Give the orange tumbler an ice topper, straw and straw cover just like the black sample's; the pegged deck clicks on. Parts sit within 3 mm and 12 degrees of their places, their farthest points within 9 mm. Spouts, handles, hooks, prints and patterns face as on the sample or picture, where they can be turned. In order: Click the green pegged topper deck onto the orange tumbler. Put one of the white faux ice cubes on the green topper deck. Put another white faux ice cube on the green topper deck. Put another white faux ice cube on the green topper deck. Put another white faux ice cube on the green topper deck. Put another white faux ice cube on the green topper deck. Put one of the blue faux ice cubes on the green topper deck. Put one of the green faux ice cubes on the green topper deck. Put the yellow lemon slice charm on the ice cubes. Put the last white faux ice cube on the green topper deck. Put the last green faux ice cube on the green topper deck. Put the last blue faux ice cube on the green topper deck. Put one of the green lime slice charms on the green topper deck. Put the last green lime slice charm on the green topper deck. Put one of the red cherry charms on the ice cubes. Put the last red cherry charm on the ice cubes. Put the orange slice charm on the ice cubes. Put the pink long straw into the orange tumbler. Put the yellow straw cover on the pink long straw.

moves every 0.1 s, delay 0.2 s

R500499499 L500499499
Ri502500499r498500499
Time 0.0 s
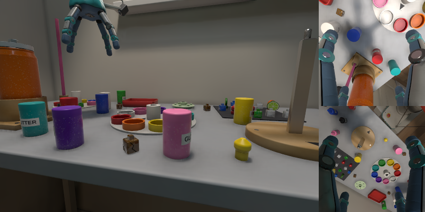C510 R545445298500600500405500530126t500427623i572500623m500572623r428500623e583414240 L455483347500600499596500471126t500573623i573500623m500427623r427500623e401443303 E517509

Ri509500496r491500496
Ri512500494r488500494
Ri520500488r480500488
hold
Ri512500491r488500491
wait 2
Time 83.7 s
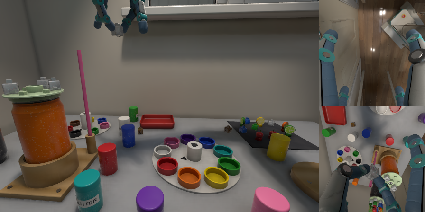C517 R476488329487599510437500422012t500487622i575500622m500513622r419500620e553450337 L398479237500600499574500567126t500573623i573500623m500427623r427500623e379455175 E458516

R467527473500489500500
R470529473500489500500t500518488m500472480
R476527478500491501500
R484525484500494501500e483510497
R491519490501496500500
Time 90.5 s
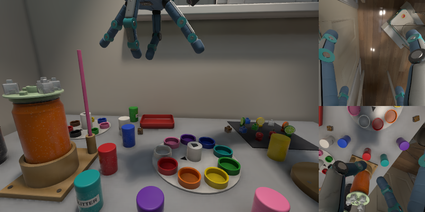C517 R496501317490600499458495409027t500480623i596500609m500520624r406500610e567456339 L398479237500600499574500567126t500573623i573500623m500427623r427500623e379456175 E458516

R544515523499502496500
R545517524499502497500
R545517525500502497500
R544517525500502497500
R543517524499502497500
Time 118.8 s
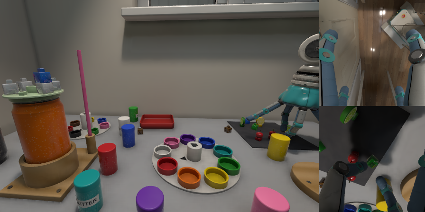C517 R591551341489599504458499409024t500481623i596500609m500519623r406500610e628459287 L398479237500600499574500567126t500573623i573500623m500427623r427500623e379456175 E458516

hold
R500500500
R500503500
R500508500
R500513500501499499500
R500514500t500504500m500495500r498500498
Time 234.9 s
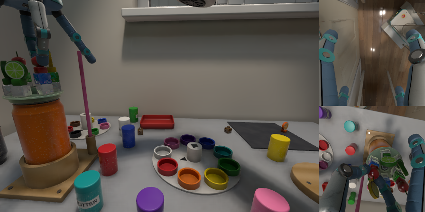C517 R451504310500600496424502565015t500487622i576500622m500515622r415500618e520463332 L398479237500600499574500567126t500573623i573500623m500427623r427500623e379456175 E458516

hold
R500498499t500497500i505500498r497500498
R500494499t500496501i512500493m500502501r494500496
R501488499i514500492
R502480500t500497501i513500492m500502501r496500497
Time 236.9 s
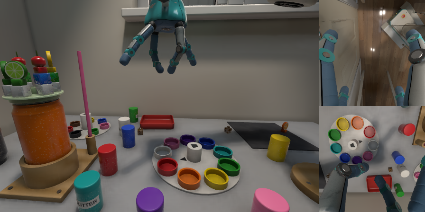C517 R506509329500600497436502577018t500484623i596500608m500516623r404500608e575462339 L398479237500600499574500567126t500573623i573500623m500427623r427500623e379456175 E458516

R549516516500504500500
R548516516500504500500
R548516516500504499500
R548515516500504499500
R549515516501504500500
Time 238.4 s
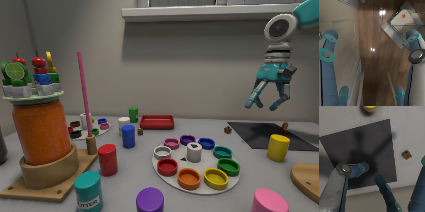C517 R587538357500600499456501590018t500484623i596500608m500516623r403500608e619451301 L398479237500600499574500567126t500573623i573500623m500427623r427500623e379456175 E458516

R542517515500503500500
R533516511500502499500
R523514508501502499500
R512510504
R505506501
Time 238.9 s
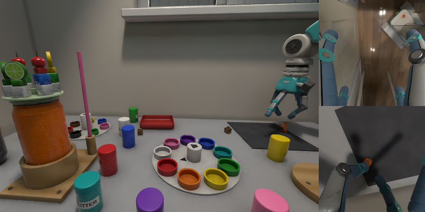C517 R609547365500600500461500592018t500484623i596500608m500516623r403500608e619454304 L398479237500600499574500567126t500573623i573500623m500427623r427500623e379456175 E458516

hold
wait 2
R500499500
hold
R500502500
R500505499
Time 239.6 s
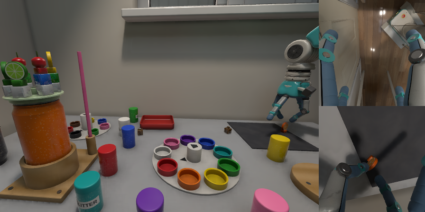C517 R611550365500600500462500592018t500484623i596500608m500516623r403500608e618455306 L398479237500600499574500567126t500573623i573500623m500427623r427500623e379456175 E458516

R500508499500500501500
R501510498t500505500m500496500
R501509499t500506500m500495500
R500506499t500506500
R500503499t500506500m500495500
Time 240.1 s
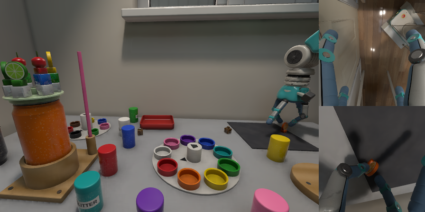C517 R611554365500600500462500592015t500486624i596500608m500515623r403500608e617456307 L398479237500600499574500567126t500573623i573500623m500427623r427500623e379456175 E458516

R500501499t500506500m500495500
Rt500506500m500495500
Rt500502499m500498499
Rt500509493i499500501m500486491r503500503
Rt500517487i497500503m500475481r505500504
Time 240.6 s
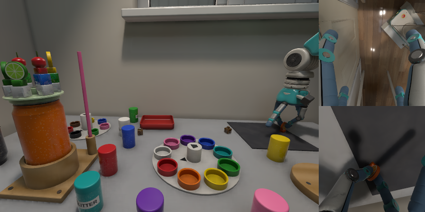C517 R611556365500600501462499592003t500494624i596500608m500510624r403500608e617457308 L398479237500600499574500567126t500573623i573500623m500427623r427500623e379456175 E458516

Rt500521483i495500504m500470475r505500504
Rt500520485i495500504m500471477r505500504
R500496500i495500504m500472478r505500504
R500492500i495500504r505500504
R499485499i494500504r506500504
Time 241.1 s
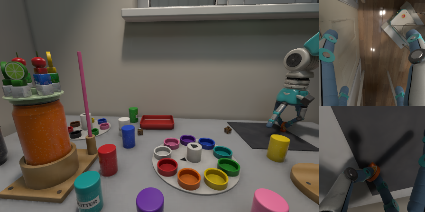C517 R611556365500600500462499592000t500495622i591500612m500508622r409500613e617457308 L398479237500600499574500567126t500573623i573500623m500427623r427500623e379456175 E458516

R495477498i494500504r506500504
R487471496i494500504r506500504
R478467494500501500500i494500503r506500503
R469466492500502500500i494500503r505500503e505494486
R463468489500502500500i494500503m500472477r504500502
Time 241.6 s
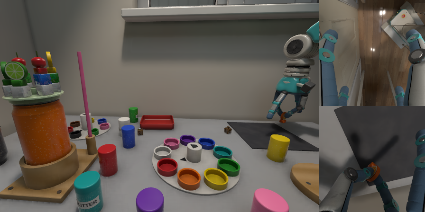C517 R606545364500600501462499592000t500495622i584500618m500508622r417500618e619453304 L398479237500600499574500567126t500573623i573500623m500427623r427500623e379456175 E458516

R459468488499502500500t500519486i495500502r504500502
R458469488499503500500
R457469489
R457469489500502501500
R457469488500503501500
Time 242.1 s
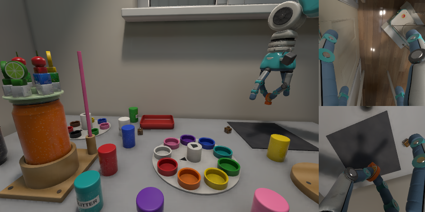C517 R585527358500600500466500594000t500495622i576500621m500508622r423500621e620450299 L398479237500600499574500567126t500573623i573500623m500427623r427500623e379456175 E458516

R457469488500503500500
R458469488500502500500
R457470488500502500500
R457469489500502500500
R457469489500502501500
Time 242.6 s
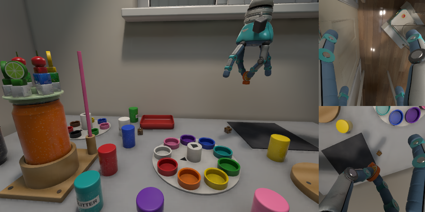C517 R561510352500600500470500595000t500495622i575500621m500508622r423500622e617451304 L398479237500600499574500567126t500573623i573500623m500427623r427500623e379456175 E458516

R457469489499503501500
R457469488
R457471488500502500500e466507533
R456475488500503500500
R453481487500503500500
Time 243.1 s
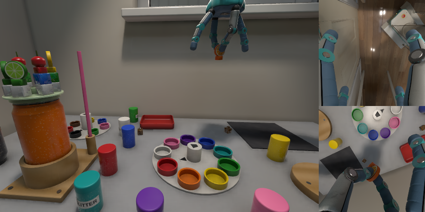C517 R536494345499600499474500596000t500495622i575500621m500508622r423500622e606457321 L398479237500600499574500567126t500573623i573500623m500427623r427500623e379456175 E458516

R451489487
R450494487500502501500e453498519
R449497486500503501500e452494514
R449498485e452490509
R448499485500502500500e452488505
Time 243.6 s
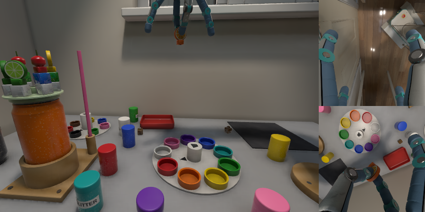C517 R510487339500600499478501598000t500495622i575500621m500508622r423500622e581458336 L398479237500600499574500567126t500573623i573500623m500427623r427500623e379456175 E458516

R448499486500502501500
R449498486500502501500
R449498485500502501500
R449498485501502501500
R449499485500502500500
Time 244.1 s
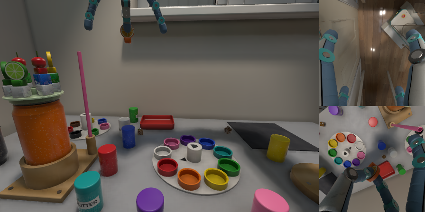C517 R480487331500600499482501598000t500495622i575500621m500508622r423500622e553454339 L398479237500600499574501567126t500573623i573500623m500427623r427500623e379456175 E458516

R449498486500502500500
R451501486500502501500
R456505487500502501500
R465511490500502501500e468501483
R476517493501502501500e480506490
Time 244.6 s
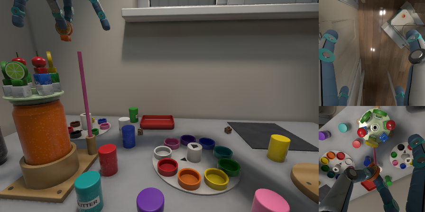C517 R452488323500600499487501599000t500495622i575500621m500508622r423500622e525453332 L398479237500600499574500567126t500573623i573500623m500427623r427500623e379456175 E458516

R487519496e490509497
R496517498
R500511499
R501504500
R501500500
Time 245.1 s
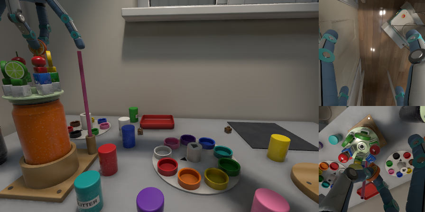C517 R443497321499600500489500599000t500495622i575500621m500508622r423500622e514456327 L398479237500600499574500567126t500573623i573500623m500427623r427500623e379456175 E458516

hold
R501499499
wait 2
R501499499
R501501498
R502503497
R502504497
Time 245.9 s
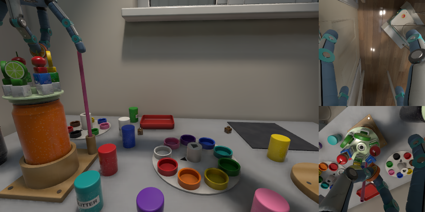C517 R443498321499600500489500599000t500495622i575500621m500508622r423500622e515457327 L398479237500600499574500567126t500573623i573500623m500427623r427500623e379456175 E458516

R501504497
R501504498500499500500
R501504499
R501504500
R500506499
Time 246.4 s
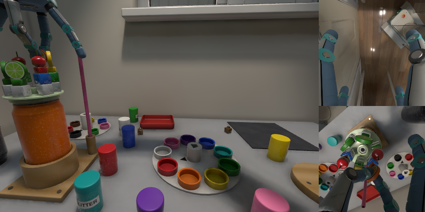C517 R443501320499600500488500599000t500495622i575500621m500508622r423500622e515459328 L398479237500600499574500567126t500573623i573500623m500427623r427500623e379456175 E458516

R500507499
R501508499
R501509500
R501511500
R500499500500500500500t500518488i500500501r501500500
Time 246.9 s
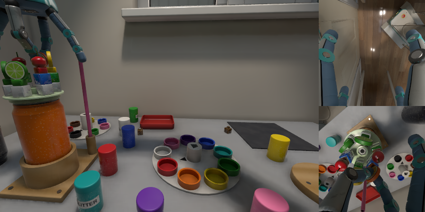C517 R443503320498600500488500599000t500495622i575500621m500508622r423500622e515460329 L398479237500600499574500567126t500573623i573500623m500427623r427500623e379456175 E458516

Rt500519486m500472479
hold
hold
hold
hold
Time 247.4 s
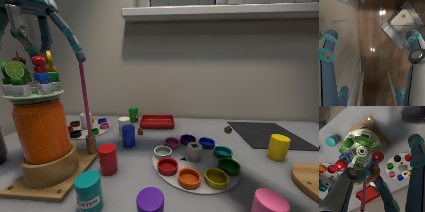C517 R443502320498600500488500599000t500495622i576500622m500508622r425500622e515460329 L398479237500600499574500567126t500573623i573500623m500427623r427500623e379456175 E458516

R501500500499500499500t500518487m500474481
R501499499t500509495m500487493
Rt500499500m500500501
Rt500498500m500501500
Rt500497500m500503500
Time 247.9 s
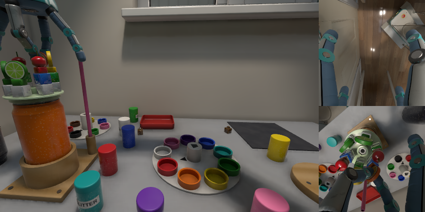C517 R443502320499600499488501599001t500495622i576500622m500509622r424500622e515460329 L398479237500600499574500567126t500573623i573500623m500427623r427500623e379456175 E458516

Rt500497499m500504499
hold
Rt500496500i504500498r496500498
R501496499t500496501i512500494m500501501r488500494
R501491499t500496501i516500490m500501501r486500492
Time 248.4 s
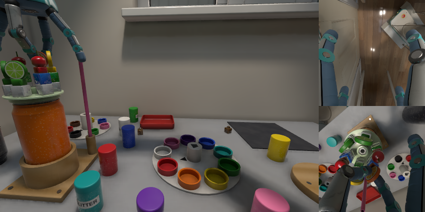C517 R443503319499600499488501599009t500491622i576500622m500513622r424500622e515460328 L398479237500600499574500567126t500573623i573500623m500427623r427500623e379456175 E458516

R501485500t500497501i514500491r487500492
R501479500r490500493
R501477499i506500495r493500494
R501480498i506500495r495500496
R500487499i505500495
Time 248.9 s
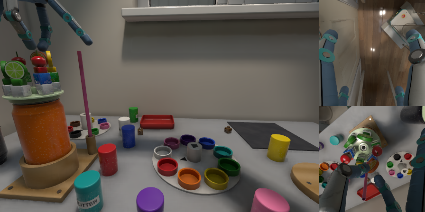C517 R443496320499600499488501599015t500486623i591500613m500514623r407500612e515457327 L398479237500600499574500567126t500573623i573500623m500427623r427500623e379456175 E458516

Ri503500497r497500497
R501498499i503500497r498500498
hold
Ri503500497r498500498
Rt500497501i502500498m500504501r499500498
Rt500483505i496500503m500517505r504500503
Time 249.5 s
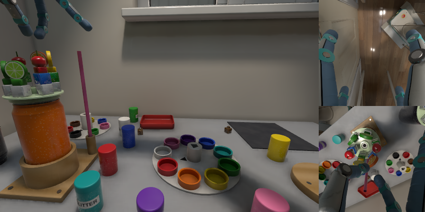C517 R443492319499600499488501599015t500486623i593500611m500514623r405500610e514455326 L398479237500600499574500567126t500573623i573500623m500427623r427500623e379456175 E458516

Rt500462505i489500507m500538505r513500508
Rt500451500i483500510m500550501r518500511
Rt500460496i485500507m500544496r515500508
Rt500475494r509500503
Ri497500500r502500500
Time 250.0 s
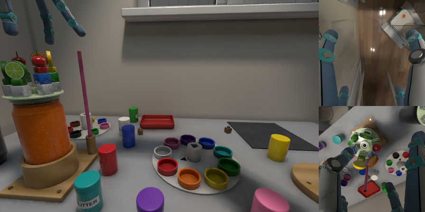C517 R443492319499600499488501599095t500444628i578500622m500553628r422500622e514455326 L398479237500600499574500567126t500573623i573500623m500427623r427500623e379456175 E458516

hold
hold
hold
R503499502500502501500t500511501i491500500m500492500r508500500
R507499504500504502500t500513500i488500500m500489500r512500500
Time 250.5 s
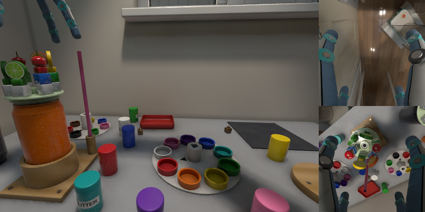C517 R443492319499600499488501599126t500427623i573500623m500572623r427500623e514455326 L398479237500600499574500567126t500573623i573500623m500427623r427500623e379456175 E458516

R513499508500508504500t500512500i488500500m500489500
R517500512500511506500t500507499i489500499m500490499r509500499
R521501515501514507500t500506500i489500500m500490500r510500500
R523501516501515507500t500505500i488500500m500490500r511500500e536501516
R521500514501514506500t500505500i488500500m500489500r511500500e531499512
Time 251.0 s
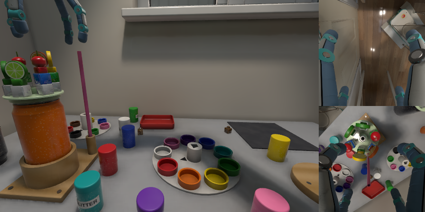C517 R449492324492600500502501600102t500442623i557500623m500558624r441500624e522456331 L398479237500600499574500567126t500573623i573500623m500427623r427500623e379456175 E458516

R517501511501511505500t500506500i488500500m500489500r511500500e524499508
R510500507501507503500t500507500i488500500m500489500r511500500e515502505
R505499504t500508500i488500500m500489500r511500500e507501502
R502499501500501500500t500508500i488500500m500488500r512500500
Rt500508500i488500500m500487500r512500500
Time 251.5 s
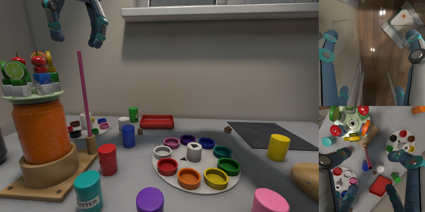C517 R457493331483598504522500597078t500451623i540500623m500543624r457500624e536456337 L398479237500600499574500567126t500573623i573500623m500427623r427500623e379456175 E458516

R501498499t500512500i488500500m500487500r513500500
Rt500512500i488500500m500487500r513500500
Rt500512500i489500500m500487500r513500500
Rt500512500i494500500m500493500r507500500
R501499499t500512500i496500500m500494499r506500499 L501498499
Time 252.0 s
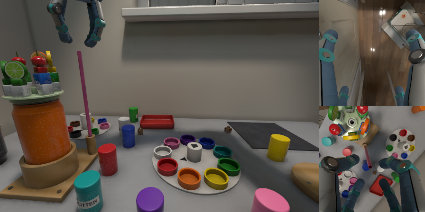C517 R457493331483598504523500597045t500467623i524500624m500525624r474500624e537456337 L398479237500600499574500567126t500573623i573500623m500427623r427500623e379456175 E458516

Rt500504499i496500498m500495498r505500498 L501496499
Rt500507497i486500494m500485494r515500494e501498501 L501494499e499499502
Rt500503500i498500500m500499500r501500500 L501493499e499497502
Rt500509497i490500495m500490495r510500495e501496501 L501492499e499495501
Rt500499502i506500503m500506503r494500503e501496501 L501490499e500494502
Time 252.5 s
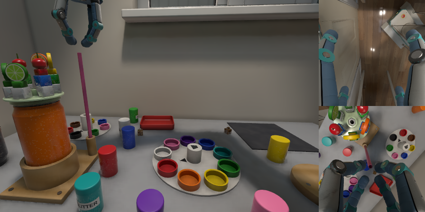C517 R458494331483598504523500597020t500479622i513500621m500512621r487500621e537457337 L398479237500600499574500567126t500573623i573500623m500427623r427500623e379457176 E458516

R500499500t500501500i500500499m500499500r501500500e501494501 L500487500e500492501
Rt500499502i508500503m500507503r493500503e502494501 L500486499e500490501
Ri505500502e502493501 L501485499e500488500
Re502492501 L501484499e500487500
Re502491502 L501482499e500484500
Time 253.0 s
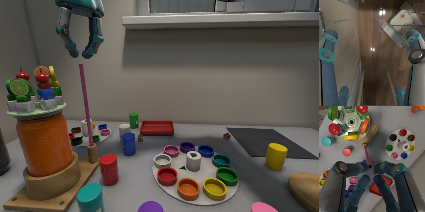C517 R457501331483599504523500597018t500482623i515500622m500514622r485500622e538460338 L398479237500600499574500567126t500573623i573500623m500427623r427500623e379459176 E458516

Re502491502 L501481500e500483500
Rm500501500e501490501 L501481500e501482500
Re501491501 L500480499e501482499
R500499499e501491501 L500478499e501481500
Re501491501 L501477499e501480500
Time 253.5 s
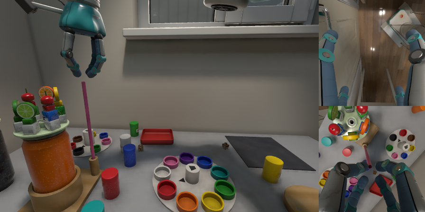C517 R457510331483598504523500597021t500483623i518500623m500517623r482500623e538464338 L398479237500600499574500567126t500573623i573500623m500427623r427500623e379459177 E458516

Re501491501 L501477499e501481501
R501499500e501491501 L501479499e500482500
Re501490501 L501479499e500480500
Re501489501 L501478499e500479499
Re500489501 L501477500e500479500
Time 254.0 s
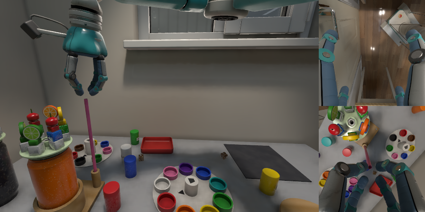C517 R457521331483598504523500597022t500483623i518500623m500518623r482500623e538470339 L398478237500600499574501567126t500573623i573500623m500427623r427500623e380459177 E458516

Re500489501 L501477500e501478500
Re500490501 L500479499e500480499
Re500491501 L500479499e500480499
R500498499e499490500 L501477499e500479500
Re499490500 L501477499e500479500
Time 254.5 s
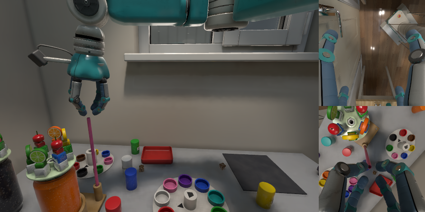C517 R457533331483599504523500597022t500483623i518500623m500518623r482500623e538475339 L398478237500600499574500567126t500573623i573500623m500427623r427500623e380459177 E458516

Re499489500 L501479499e500480499
Re499490500 L501480499e500481499
Re499491500 L501481499e500481499
Re499491500 L501482499e500482499
Re499491500 L501483499e499483499
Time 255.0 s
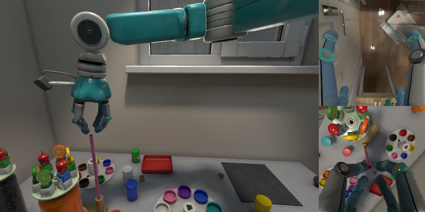C517 R457545331483599504523500597022t500483623i518500623m500518623r482500623e537481339 L398479238500600499574500567126t500573623i573500623m500427623r427500623e380459177 E458516

Re499492499 L501484499e499484499
Re499493499 L501486499e500486500
Re499495500 L500488499e500489500
R500497500e500495500 L500488499e500491500
Re500496500 L501490499e500492500
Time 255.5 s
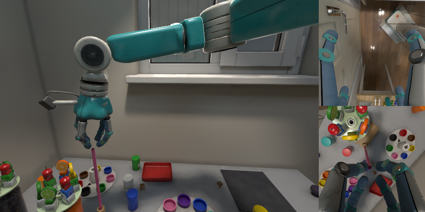C517 R457554331483599504523500597022t500483623i518500623m500518623r482500623e537486339 L398480238500600499574500567126t500573623i573500623m500427623r427500623e380459176 E458516

L501492499e500494500
R501498499 L501493499e500495500
L501495499
hold
hold
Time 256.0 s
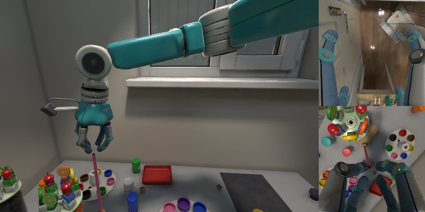C517 R457557331483598504523500597022t500483623i518500623m500518623r482500623e536488339 L398480238500600499574500567126t500573623i573500623m500427623r427500623e380459176 E458516

hold
E500509
E500532
E500563
E500585
E500588
E500568
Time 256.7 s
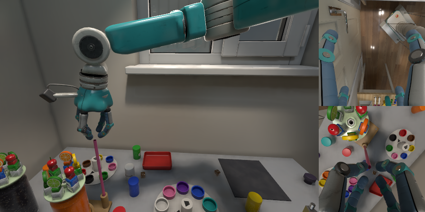C523 R457554331483598504523500597022t500483623i518500623m500518623r482500623e536485338 L398477237500600499574500567126t500573623i573500623m500427623r427500623e380456176 E458523

hold
hold
hold
hold
hold
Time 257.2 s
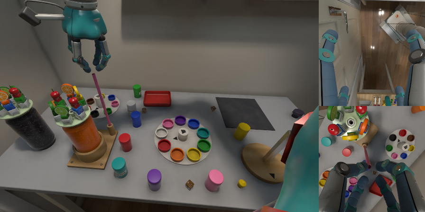C542 R457546332483598504523500597022t500483623i518500623m500518623r482500623e536476339 L398468238500600499574500567126t500573623i573500623m500427623r427500623e380447177 E458542

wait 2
R501502499
R501505499
R500510498
R500513498t500505500i496500500m500496500r504500500
R501513498i495500500
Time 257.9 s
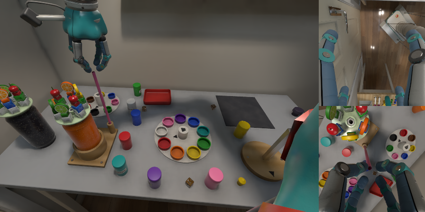C543 R457547332483598504523500597022t500483623i518500623m500518623r482500623e536477339 L398468238500600499574500567126t500573623i573500623m500427623r427500623e380447177 E458542

R501510498t500505500i495500500m500495500r505500500
R500505499t500505500i494500500m500495500r505500500
R500501499t500505500i494500500m500495500r505500500
Rt500502500i497500500
Rt500505498i493500497m500493497r507500497
